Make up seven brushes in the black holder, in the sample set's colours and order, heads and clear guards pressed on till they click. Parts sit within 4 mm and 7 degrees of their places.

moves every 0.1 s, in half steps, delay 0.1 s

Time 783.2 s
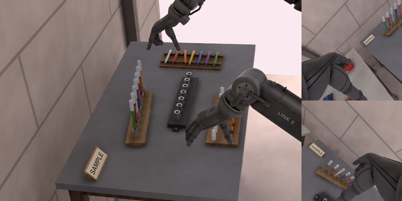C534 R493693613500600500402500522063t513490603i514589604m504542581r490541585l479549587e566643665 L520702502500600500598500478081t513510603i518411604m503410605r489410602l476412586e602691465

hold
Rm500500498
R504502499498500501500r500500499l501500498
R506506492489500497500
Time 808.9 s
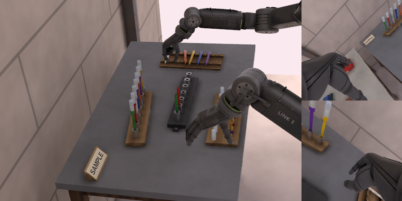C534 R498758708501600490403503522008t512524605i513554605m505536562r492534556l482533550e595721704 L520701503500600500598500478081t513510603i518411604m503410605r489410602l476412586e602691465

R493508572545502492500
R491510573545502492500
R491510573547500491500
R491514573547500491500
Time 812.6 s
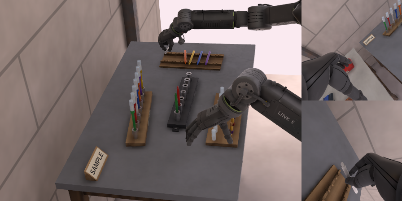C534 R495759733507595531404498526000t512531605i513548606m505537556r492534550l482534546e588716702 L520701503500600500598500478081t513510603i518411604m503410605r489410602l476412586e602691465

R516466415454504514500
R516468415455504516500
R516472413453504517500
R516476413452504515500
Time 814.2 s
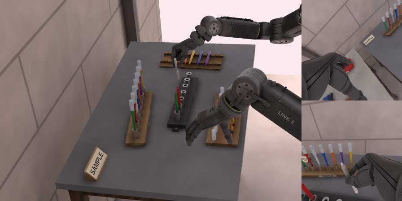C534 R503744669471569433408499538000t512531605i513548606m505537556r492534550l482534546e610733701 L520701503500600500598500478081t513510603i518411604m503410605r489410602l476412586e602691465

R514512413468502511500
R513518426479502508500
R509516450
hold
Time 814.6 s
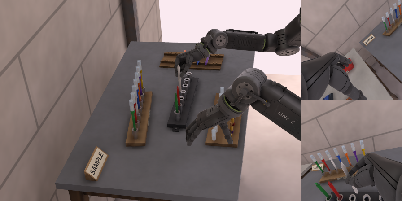C534 R505745653465552422409500540000t512531605i513548606m505537556r492534550l482534546e613742694 L520701502500600500598500478081t513510603i518411604m503410605r489410602l476412586e602691465

hold
hold
hold
R501512502498498499500
R499524502
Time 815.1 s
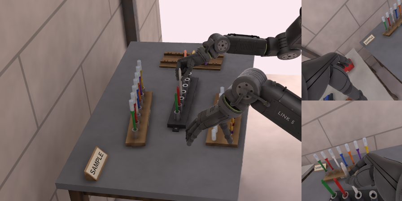C534 R506746650465550421409500541000t512531605i513548606m505537556r492534550l482534546e614744692 L520701503500600500598500478081t513510603i518411604m503410605r489410602l476412586e602691465

R499530502499500498500
R501530502
R500532500
R502534499
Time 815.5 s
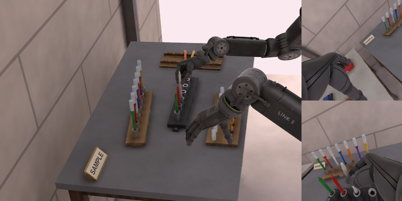C534 R506750650466550420409501540000t512531605i513548606m505537556r492534550l482534546e614744691 L520701503500600500598500478081t513510603i518411604m503410605r489410602l476412586e602691465

R502534499
R502534501
R502528499
R500522500
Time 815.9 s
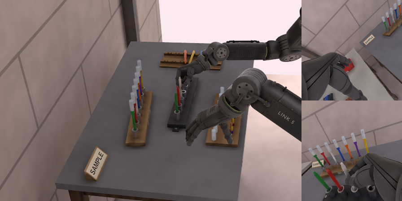C534 R506756650466550421409501540000t512531605i513548606m505537556r492534550l482534546e615745690 L520701502500600500598500478081t513510603i518411604m503410605r489410602l476412586e602691465

R500514500
hold
R502504501
hold
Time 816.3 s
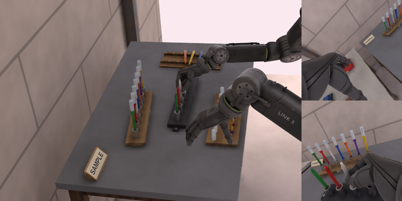C534 R505758650465550421409501540000t513531605i513548606m505537556r492534550l482534546e615746690 L520701502500600500598500478081t513510603i518411604m503410605r489410602l476412586e602691465

hold
Rt500504499i500496499
Rt499500500i500499500
Rt500499500i500501500
Rt500498500i500502500
Rt500498500
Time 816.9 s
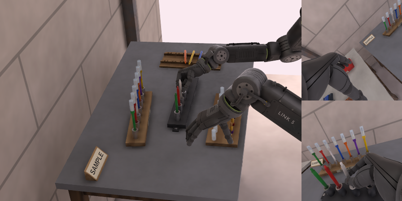C534 R506758650465550421409501540000t513530605i513549606m505537556r492534550l482534546e615746690 L520701502500600500598500478081t513510603i518411604m503410605r489410602l476412586e602691465

Rt500497500i500503500
Rt500494499i499505499m500500502r500500502l500500501
Rt500496499m500501503
Rm500501503
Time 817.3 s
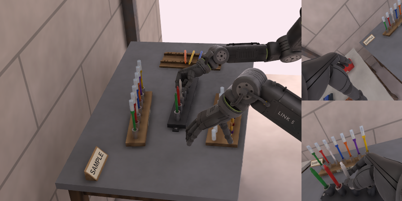C534 R506758650466550421409501540005t513527605i513552606m505537556r492534550l482534546e615746690 L520701502500600500598500478081t513510603i518411604m503410605r489410602l476412586e602691465

Ri500501500m500501503r499500502l500500501
R506494513m500500502l500500501
R516480537502500499500l500500501
R525472564509498495500m500500501r500500502l500500501
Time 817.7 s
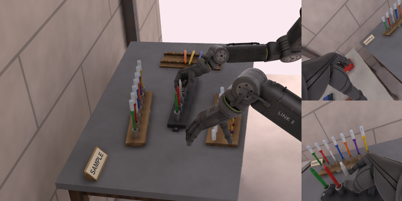C534 R506758651466550421409501540009t513524604i513555605m505538560r492534553l482534547e616745690 L520701502500600500598500478081t513510603i518411604m503410605r489410602l476412586e602691465

R531472583523496492500m500500501l500500501
R530478589534496489500l500500501
R528486590542494487500m500500501r500500501
R526492590544494486500
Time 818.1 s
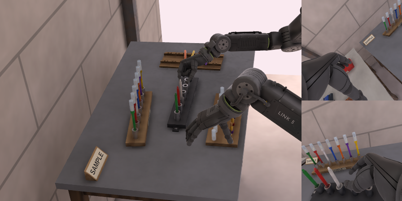C534 R510754663469560426408500539009t513524604i513555605m505537561r492534555l482534549e619738699 L520701503500600500598500478081t513510603i518411604m503410605r489410602l476412586e602691465

R526496588545494484500m500499501
R524498589545494484500
R524502589545494484500
R524504589544496486500
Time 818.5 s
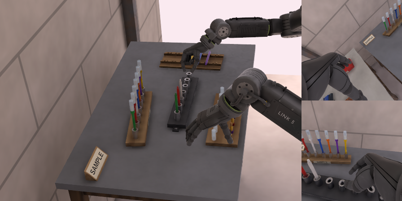C534 R515754679477580444407499536009t513524604i513555605m505537562r492534555l482534549e621728707 L520701503500600500598500478081t513510603i518411604m503410605r489410602l476412586e602691465

R523506587544496486500
R523506587546494486500
R523508585545494484500
R523510585545494484500
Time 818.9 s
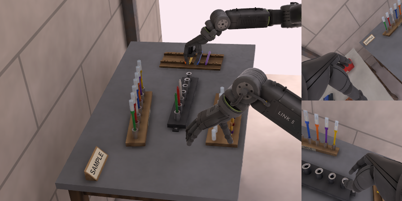C534 R519755695486593467405498532009t513524604i513555605m505536562r492534555l482534549e622721712 L520701503500600500598500478081t513510603i518411604m503410605r489410602l476412586e602691465

R523512585545496484500
R523514587546496486500
R523516585546494486500
R523520585543494484500
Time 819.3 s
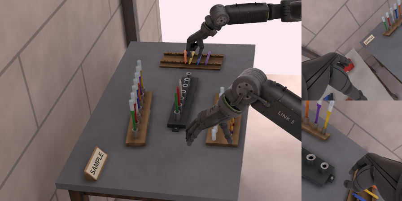C534 R523757711496600493404498529009t513524604i513555605m505536562r492534555l482534549e622716714 L520701503500600500598500478081t513510603i518411604m503410605r489410602l476412586e602691465

R523524585543494484500
R522528581538496488500
R519534571527498493500
R515532554515500496500
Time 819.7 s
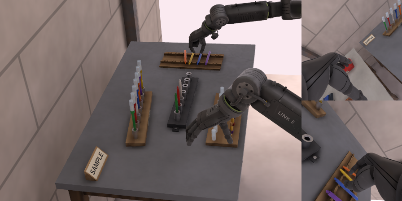C534 R527761727505598518403500525009t513524604i513555605m505536562r492534555l482534549e622714715 L520701503500600500598500478081t513510603i518411604m503410605r489410602l476412586e602691465

R508522531508500498500
hold
hold
hold
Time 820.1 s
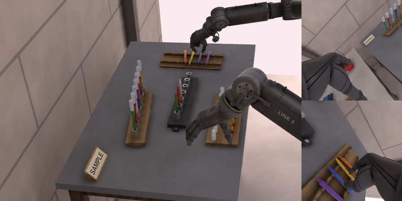C534 R529765734506597525403500525009t513524604i513555605m505536562r492534555l482534549e623715715 L520701503500600500598500478081t513510603i518411604m503410605r489410602l476412586e602691465

R502524499
R502544499
R500554500
R500548500
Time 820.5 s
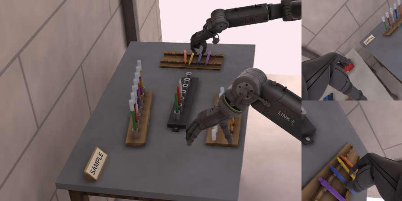C534 R529768734507597525403500525009t513524604i513555605m505536562r492534555l482534549e623716714 L520701503500600500598500478081t513510603i518411604m503410605r489410602l476412586e602691465

R502532499
hold
hold
Rt500502500i500497500l501499501
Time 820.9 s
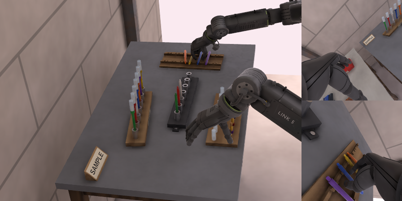C534 R529774734507597525403500525009t513524604i513555605m505536562r492534555l482534549e622719713 L520701503500600500598500478081t513510603i518411604m503410605r489410602l476412586e602691465

Rt500504500i501495500
R500500500
Rt500504500i501495500
Rt500504500i500495500
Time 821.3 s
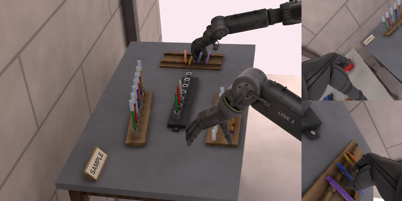C534 R529774734507597525403500525004t513527604i514551605m505536562r492534555l482533550e622719713 L520701503500600500598500478081t513510603i518411604m503410605r489410602l476412586e602691465

Rt500504500i500495500
Rt500502500i499500500
Rt500504499i501495498
R502498499t500505498i501493497m500500498r500500497l500500498
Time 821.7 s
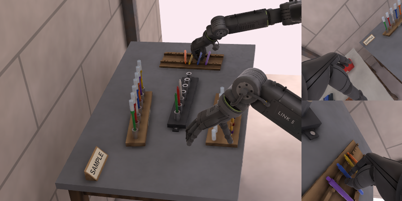C534 R529774734506597525403500525000t513529605i513548606m505536562r492534555l482533550e622719713 L520701503500600500598500478081t513510603i518411604m503410605r489410602l476412586e602691465

R502478499t500506498i501491497m500500497
R501456498496500501500i501492498
R498436486486502508500t501507498i501493498m500500497r500500498l500500498
R494430471473506514500m500500497r500500498
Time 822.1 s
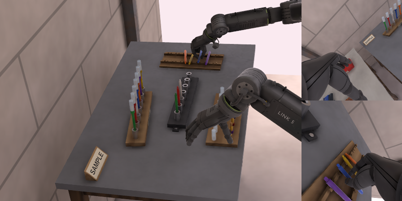C534 R529771734506597525403500525000t513530604i513547605m505536560r492534553l482533548e623717714 L520701503500600500598500478081t513510603i518411604m503410605r489410602l476412586e602691465

R491434457463508518500r500500498l501501498
R488446447460510519500e513476511
R486456442458510520500e512484507
R486462440458510522500m500501499r500501499l500500499
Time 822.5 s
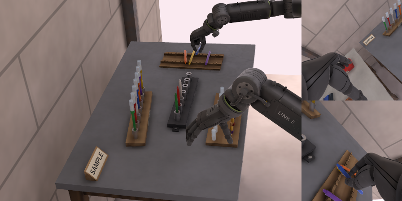C534 R527759727498600506404496529000t513530604i513547606m505537557r492534551l482534546e625713716 L520701503500600500598500478081t513510603i518411604m503410605r489410602l476412586e602691465

R485468438458510522500
R485472436458510522500
R484476434458510522500
R484476432456510522500
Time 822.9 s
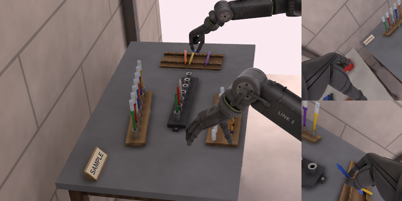C534 R524753716485597482407492537000t513530604i513547606m505537556r492535550l482534545e627712716 L520701503500600500598500478081t513510603i518411604m503410605r489410602l476412586e601691465

R484480432456508520500
R484482432458508520500
R484484432458510522500
R484488432458510522500
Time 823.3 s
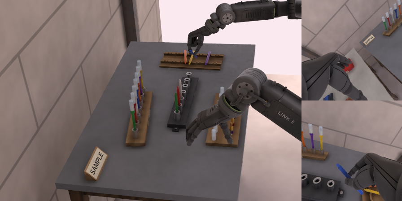C534 R520749703472587460411492544000t513530604i513547606m506538556r492535550l482534545e629715715 L520701503500600500598500478081t513510603i518411604m503410605r489410602l476412586e601691465

R483488430458510522500
R483490430458510522500
R483492428458510522500
R485494427458510522500
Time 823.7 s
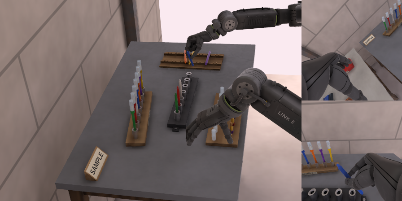C534 R517746690459570442415492551000t513530604i513547606m506538556r492535550l482534545e629722711 L520701503500600500598500478081t513510603i518411604m503410605r489410602l476412586e601691465

R484494426458510522500
R484498426458510522500
R482500424458510522500
R482504424460510521500
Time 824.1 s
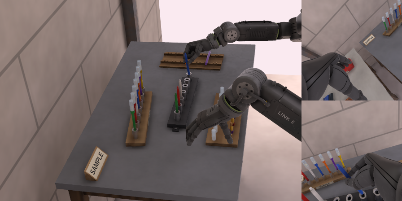C534 R513744677447548430419496558000t513530604i513547606m506538556r492535550l482534545e629735703 L520701503500600500598500478081t513510603i518411604m503410605r489410602l476412586e601691465

R482512426469508517500
R484518432478504510500
R488516454
hold
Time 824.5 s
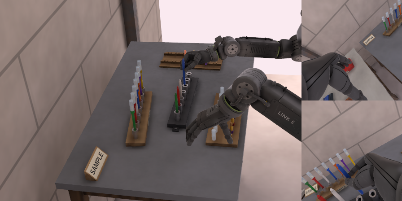C534 R510745664440528425422499562000t513530604i513547606m506538556r492535550l482534545e628747689 L520701502500600500598500478081t513510603i518411604m503410605r489410602l476412586e601691465

hold
R502502499
hold
hold
R498512501499500498500
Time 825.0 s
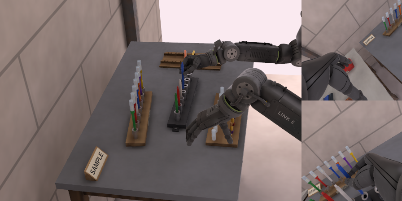C534 R509746661440526424422500562000t513530604i513547606m506538556r492535550l482534545e627749686 L520701503500600500598500478081t513510603i518411604m503410605r489410602l476412586e601691465

R496524501497500497500
R498530501
R501530502
R502532501
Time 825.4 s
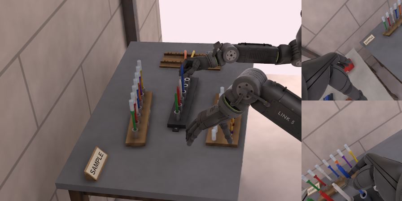C534 R508749661440526424422502562000t513530604i513547606m506538556r492535550l482534545e626749686 L520701502500600500598500478081t513510603i518411604m503410605r489410602l476412586e601691465

R502534499
R500534500
R500534500
R501528502
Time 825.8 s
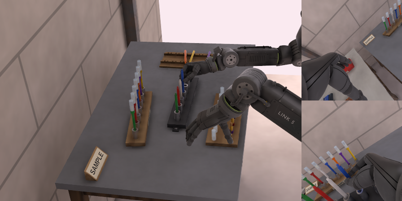C534 R508755661440526424422502562000t513530604i513547606m506538556r492535550l482534545e627749687 L520701502500600500598500478081t513510603i518411604m503410605r489410602l476412586e601691465

R502522501
R502514499
R502508499
hold
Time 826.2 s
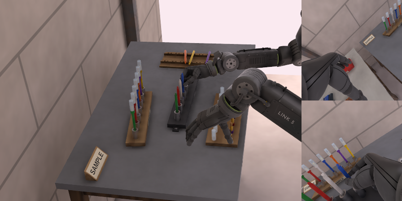C534 R508759661440526424422502562000t513529604i513547606m505538556r492535550l482534545e627749687 L520701503500600500598500478081t513510603i518411604m503410605r489410602l476412586e601691465

hold
Rt500503499i501497499
Rt499500500i500500501
Rt500499500i500501500
Rt500498500i500501499
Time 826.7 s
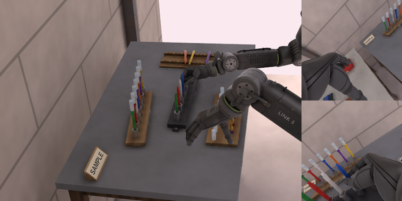C534 R508759661440526424422502562001t514529605i514548606m505538556r492535550l482534545e627749687 L520701502500600500598500478081t513510603i518411604m503410605r489410602l476412586e601691465

Rt500497500i500501499
Rt500497500i500503499
Rt500496500i499507499m500500502r500500502l500500501
Rt499498500m500501503r500499504l500499502
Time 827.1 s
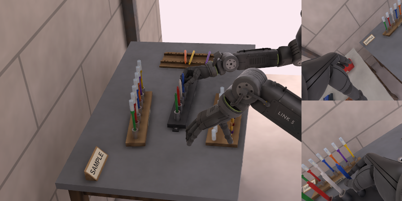C534 R508759661440526424422502562004t513526605i514549606m506538556r492535550l482534545e627749687 L520701502500600500598500478081t513510603i518411604m503410605r489410602l476412586e601691465

Ri499504500m500500502l501498503
Rm500500502
R510496514502500499500m500500502r500500502l500500501
R526490536504500499500l500500501
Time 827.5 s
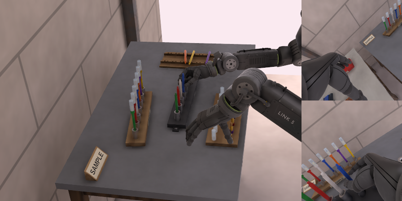C534 R508759661440526424422502562009t513524605i513554605m506538559r492534554l483532548e627749687 L520701502500600500598500478081t513510603i518411604m503410605r489410602l476412586e601691465

R536486557511498495500m500500502
R532486566525494491500l500500501
R522486565536490486500
R512490561541488485500m500499501
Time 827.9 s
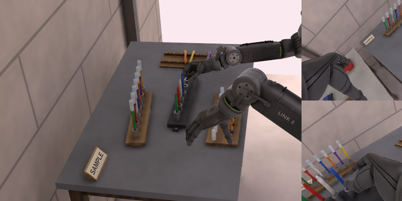C534 R513757669442532425421500562009t512524605i513555605m506538561r492534555l482532549e631743695 L520701503500600500598500478081t513510603i518411604m503410605r489410602l476412586e601691465

R507492558541488485500t500503499i500497499l500501501
R507494556541488485500t501507498i501493498m500499499r500500499l500501500
R505496557543488484500t500502500i500498500m500500501r500500501l500501501
R502496555543488484500t500504499i500496499m500500499r500500499l500500499
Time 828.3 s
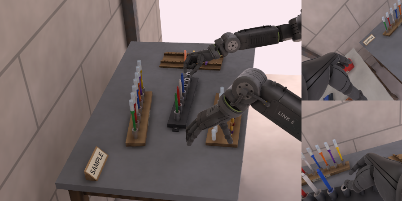C534 R515756679451555432417493555005t513527604i513552605m506537562r492534555l482533549e630731705 L520701503500600500598500478081t513510603i518411604m503410605r489410602l476412586e601691465

R502498555543490484500m500500497r500500498l500500498
R502498555543490484500t500498501i500502501m499500501r500500501l500500501
R500498556543488484500t500501500i500499500m499500501r500500501l500500501
R500498554543488484500t500503500i500498500m500500499r500500499l501500499
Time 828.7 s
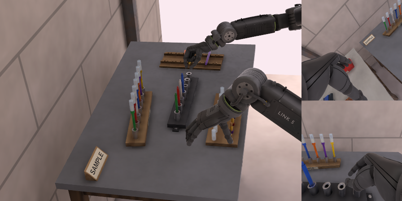C534 R515756689461575446412488547001t513529603i513549604m506537560r492534554l482533548e627723711 L520701503500600500598500478081t513510603i518411604m503410605r489410602l476412586e601691465

R500500554543488484500t500498500i500502500m500500501r500500501l501500501
R500502554543490484500t500497501r500500501
R498502552543490484500
R498502552541488485500
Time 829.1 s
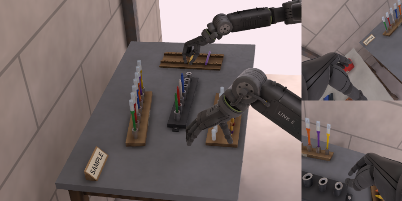C534 R516757700472590466408486537003t513528604i513551605m505537562r492534555l483533550e624718714 L520701503500600500598500478081t513510603i518411604m503410605r489410602l476412586e601691465

R498502552541488485500
R498504552543488484500
R498506552543490484500
R497506551543490484500
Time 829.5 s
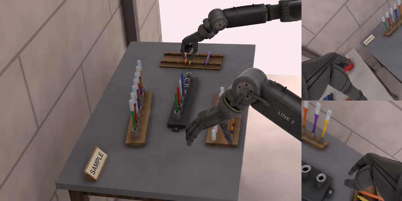C534 R515757710483598488405486527005t513526605i513552605m505537562r492534556l483533550e620716714 L520701503500600500598500478081t513510603i518411604m503410605r489410602l476412586e601691465

R497506551543490484500
R497508551543488484500
R498508552543488484500
R498512552543488484500
